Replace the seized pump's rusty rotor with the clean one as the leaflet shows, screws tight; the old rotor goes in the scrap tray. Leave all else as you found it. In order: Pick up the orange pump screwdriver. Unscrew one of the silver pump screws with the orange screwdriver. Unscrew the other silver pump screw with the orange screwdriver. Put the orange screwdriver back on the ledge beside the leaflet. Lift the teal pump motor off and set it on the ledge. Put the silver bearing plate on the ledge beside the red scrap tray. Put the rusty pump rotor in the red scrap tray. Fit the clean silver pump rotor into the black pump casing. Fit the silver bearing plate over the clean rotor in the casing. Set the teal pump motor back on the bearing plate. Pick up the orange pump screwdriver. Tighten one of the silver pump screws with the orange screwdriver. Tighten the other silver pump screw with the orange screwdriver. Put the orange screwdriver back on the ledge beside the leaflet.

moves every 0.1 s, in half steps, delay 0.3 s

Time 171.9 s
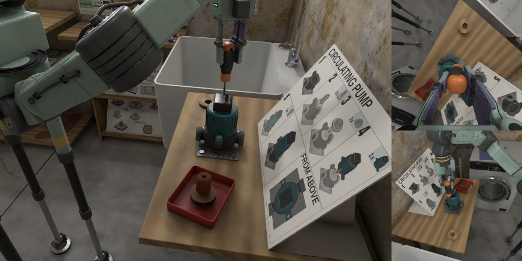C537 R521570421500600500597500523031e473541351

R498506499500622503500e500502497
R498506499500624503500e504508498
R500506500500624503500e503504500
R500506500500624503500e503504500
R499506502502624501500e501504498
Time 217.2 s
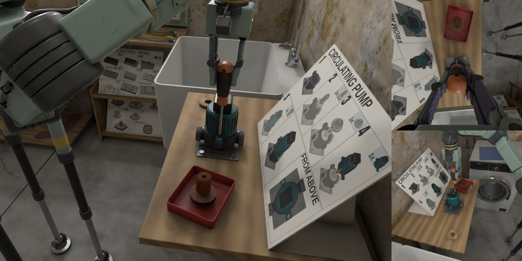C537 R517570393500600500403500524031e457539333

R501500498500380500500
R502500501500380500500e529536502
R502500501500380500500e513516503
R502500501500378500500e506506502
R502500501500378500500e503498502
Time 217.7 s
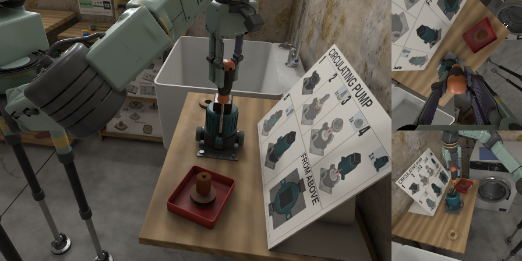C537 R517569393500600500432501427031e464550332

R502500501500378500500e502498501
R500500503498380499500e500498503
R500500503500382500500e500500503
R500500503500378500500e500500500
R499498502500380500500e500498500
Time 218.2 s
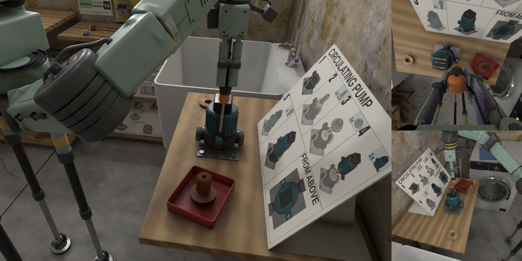C537 R517569393500600500533500406031e465550332

R499500502500380500500e500500500
R499500502500380500500e500500500
R499500502500380500500e500500500
R497500500500380500500e498500499
R497500500500380500500e498500499
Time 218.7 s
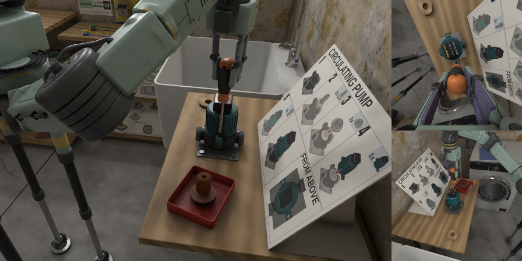C537 R517569394500600500597500475031e465550333

R498498499500378500500e498500499
R498498499500378500500e498500499
R498500499500380500500e498500499
R498502499500386500500e498500499
R500508500500426500500
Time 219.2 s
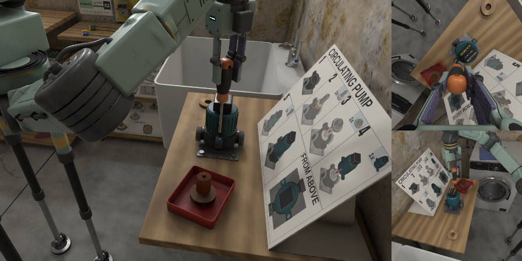C537 R517569394500600500568500573031e465550332

R500512500500478500500
R502510501500542500500
R502506501500592500500e473464499
R502506501500618500500
R503506500500624500500
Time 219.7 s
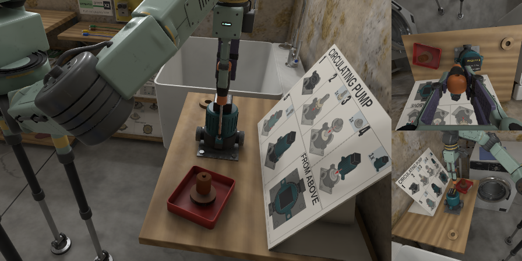C537 R517570393500600500532500595031e464550332

R503506500500624500500e480474502
R503506500500624500500e496494499
R501506498500624500500e498500499
R501506498500626500500e500502497
R501506498500622500500e498500499
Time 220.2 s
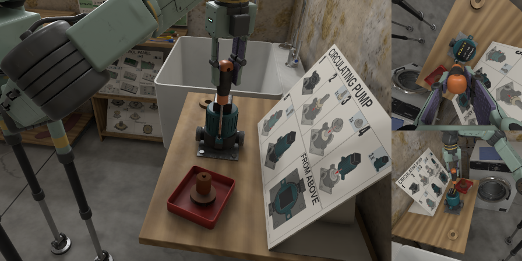C537 R517571394500600500598500519031e459542332

R501506498500624503500e497496500
R501506498500622503500e498502499
R498506499502624501500e502506497
R497506500500622500500e501502498
R499506502500624503500e501502498
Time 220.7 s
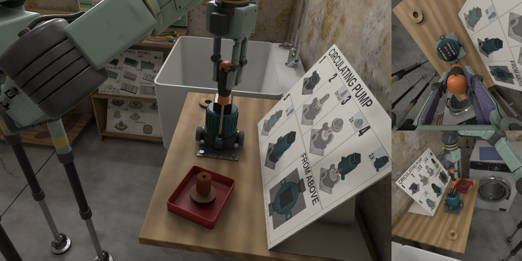C537 R517571393501600500562500421031e458541332

R500506500500622503500e506506499
R500506500502624501500e503506500
R499506502502624501500e498502499
R499506502502624501500e502506497
R500506503502624501500e504508495
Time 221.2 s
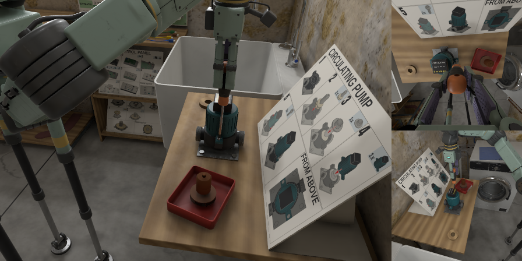C537 R517571393501600499460500408031e458541332

R502506501502624501500e500502497
R502506501503622500500e493494499
R502506501503616500500e491494498
R502506501501574498500
R502506501501532498500
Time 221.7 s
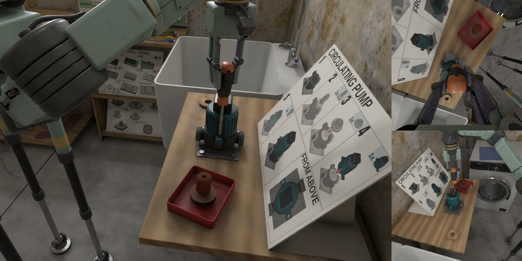C537 R517571393500600499400500503031e458540332

hold
hold
R502498501
R502492501500492500500
R500490500501452498500
R500494497501408498500e527540491
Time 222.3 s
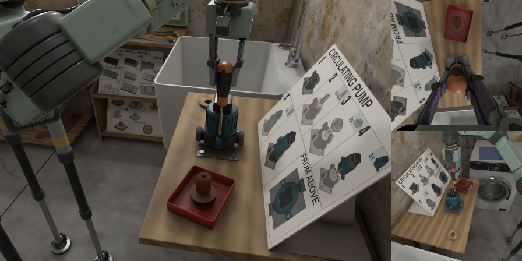C537 R517571393500600500403500526031e457539333

R500500497500386500500
R503502500499380502500
R502500501499378502500
R502500501500380500500e516520502
R502500501500380500500e504504501
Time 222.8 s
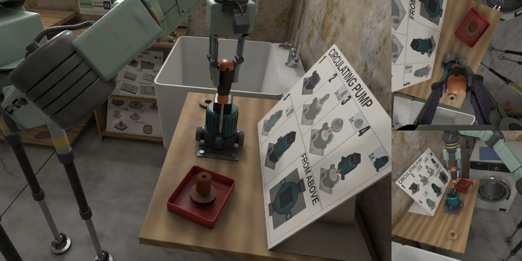C537 R517570393500600500408500462031e463548332

R502498501500378500500e500498500
R502498501500380500500e500500500
R502500501500380500500e500500500
R500500503500378500500e500500500
R499500502500378500500e500500500
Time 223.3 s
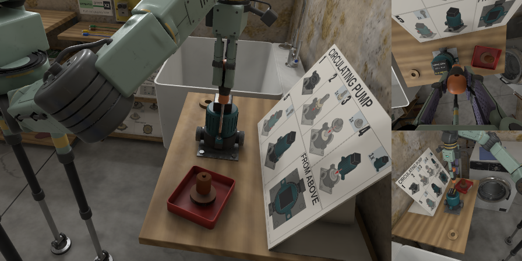C537 R517569393500600500490500401031e465550332

R499500502500380500500e500502500
R499500502500380500500e500500500
R499500502500378500500e500500500
R499500502500380500500e497496500
R499500502500380500500e497496500
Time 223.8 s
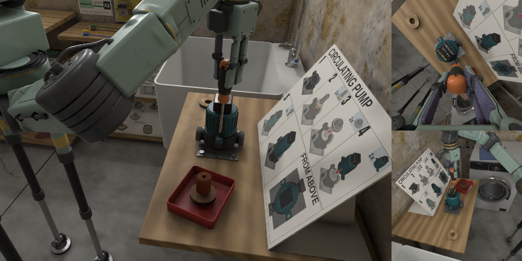C537 R517570393500600500583500445031e465550332

R497498500500378500500e500500500
R498498499500380500500e501504498
R498500499500380500500e498500499
R498500499500380500500e498498499
R497500500500388500500e498500499
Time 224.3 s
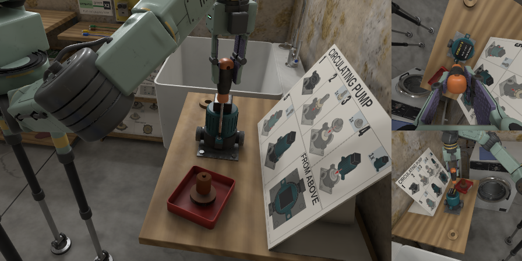C537 R517569394500600500588500548031e465550332

R498506499500428500500
R500514500500476500500
R502510501500540500500
R502506501500586500500e476466499
R502506501500610500500
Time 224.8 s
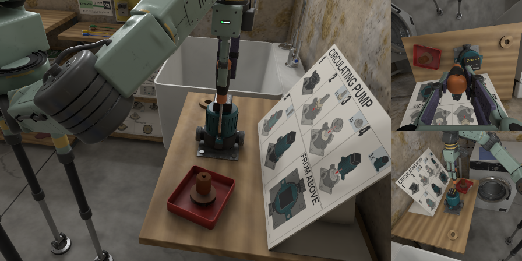C537 R517570393500600500521500598031e465551332

R503506500500614500500
R503506500502616501500e478470503
R503506500500618500500e485482503
R501506498499614502500e497498500
R501506498499618502500e504506498
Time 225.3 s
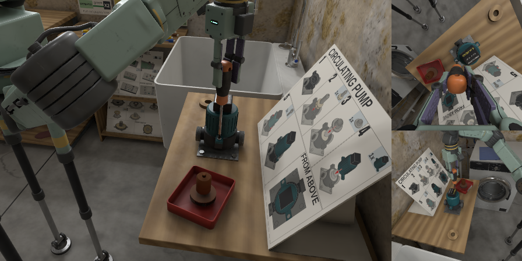C537 R517571394500600500585500552031e459542332

R501506498500616500500e501502498
R500506500500614500500e501502498
R500506500500618503500e497498500
R501506498500614503500e500500500
R498506499502614501500e504508498
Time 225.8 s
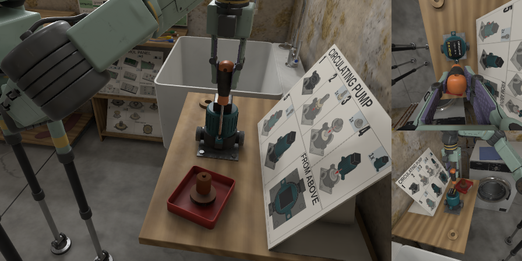C537 R517571393501600500584499446031e458541332

R498506499502614501500e502506497
R499506502500616503500e500502500
R499506502500618503500e502500501
R499506502502614501500e503504500
R500506500502614501500e502506497
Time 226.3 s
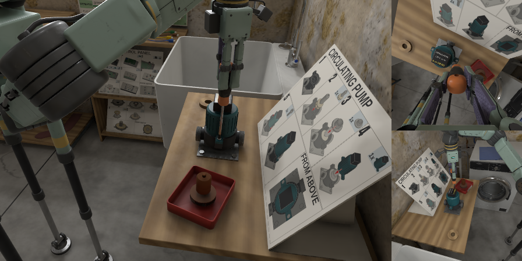C537 R517571393501600500509500400031e458541332

R502506501502616501500e504506498
R500506503502608501500e501502498
R500506503502572501500
hold
hold
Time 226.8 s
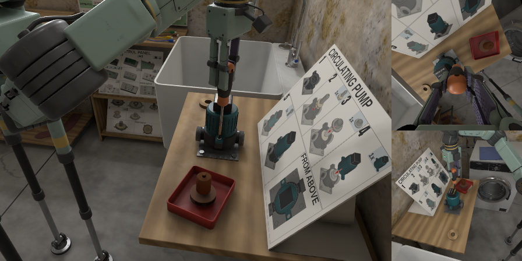C537 R517571393500600499421500439031e458541332

hold
R501494498
R504484501502498501500
R523478503503466500500
R542476508501428498500
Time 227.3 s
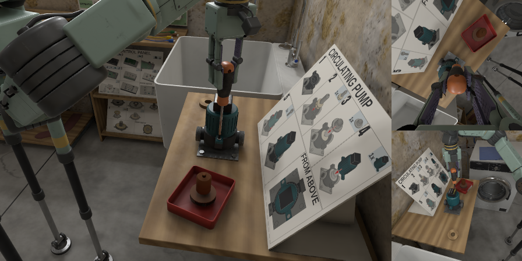C537 R517571393500600499410500456031e458541333

R554496512500404497500
R558510518498398499500
R553514527498396499500
R550516537500394500500
R547520550501398498500
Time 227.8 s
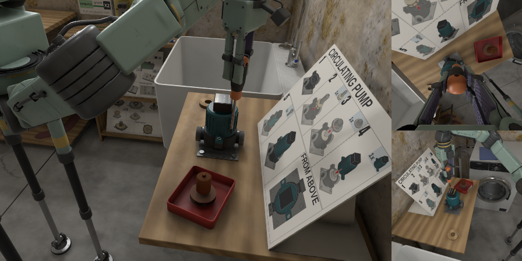C537 R527568395500600500450500413031e468546339

R544522560501398498500
R542526576500396497500
R536530587498396499500e535502571
R532530595497396500500e532498582
R529528595496398502500
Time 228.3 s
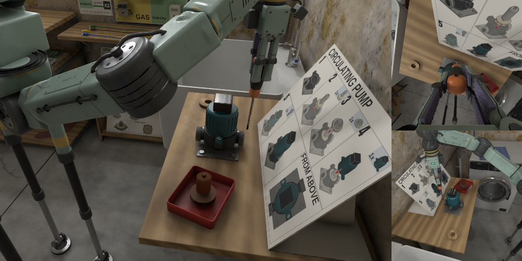C537 R539573409499600500541501409031e481553353

R529528592493398502500
R527526582489398504500
R525520571486398502500
R524516557481398498500
R525514543478398493500
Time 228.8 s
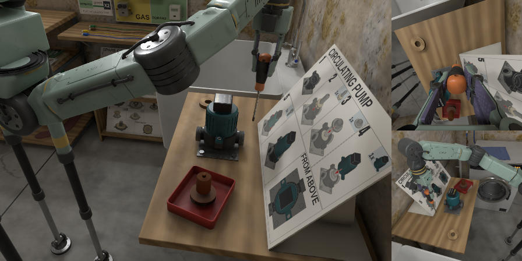C537 R547581432498600493598501478031e489554377

R526510531477400490504
R528508520478400485500
R528508512481402482500
R528516504483408479500
R524522501487418477500
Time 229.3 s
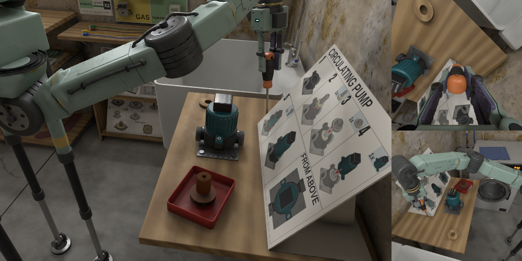C537 R554585443517596480577500564031e490554388

R513524500494450485500
R500522500498480496500
R479524507
R462530513
R448542517
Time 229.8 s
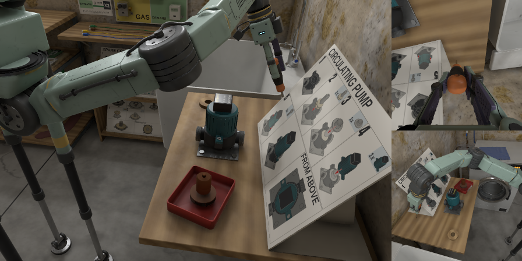C537 R558590443540591487531500595031e489555376

R445552518e505524484
R445566518
R449570516
R457574512
R466572511
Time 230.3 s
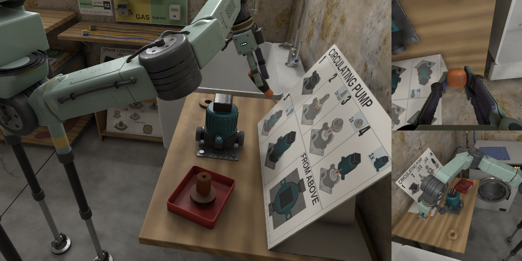C537 R545602448541590487531500595032e490559372

R475570509
R482558506
R489544504502498501500
R494530501
R497514500
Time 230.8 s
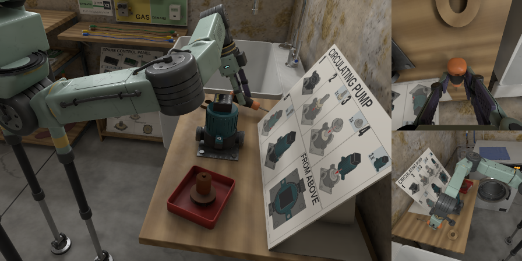C537 R538619450540590486531500595032e492566371

hold
R500502500
hold
R500502500500500500517
hold
hold
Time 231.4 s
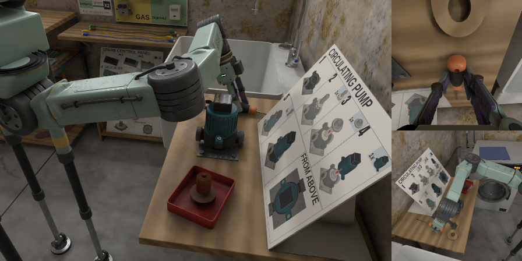C537 R537622450541590487531500595031e492568370

hold
R499494502
R489472504
R478446508
R474426507e492468507
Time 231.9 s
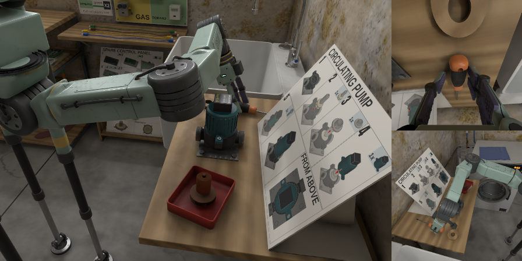C537 R537622450541590487531500595048e492568370

R477416507499500502512e491466508
R483414505
R488412506
R492420504
R493434502
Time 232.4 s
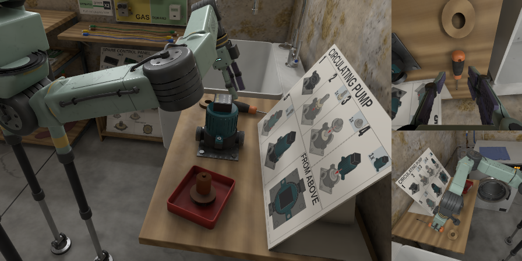C537 R532604452540591487530500595053e490559372

R497464500
hold
hold
hold
R500500500
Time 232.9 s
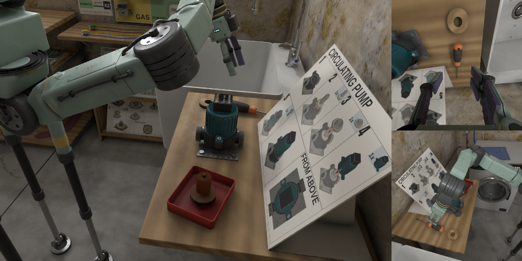C537 R530590453540591487531500595060e488552374

hold
hold
hold
hold
hold
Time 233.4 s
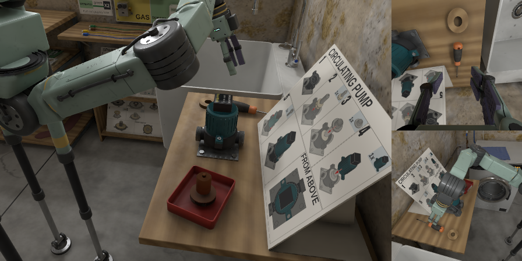C537 R530590453540591487531500595060e488552374

hold
hold
hold
hold
hold
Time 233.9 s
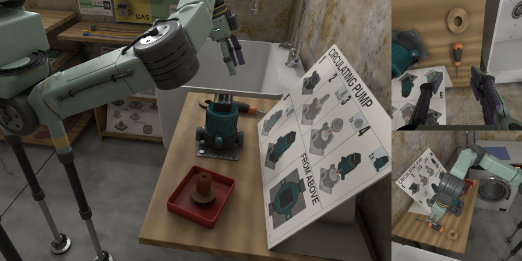C537 R530590453540591487531500595060e488552374

done
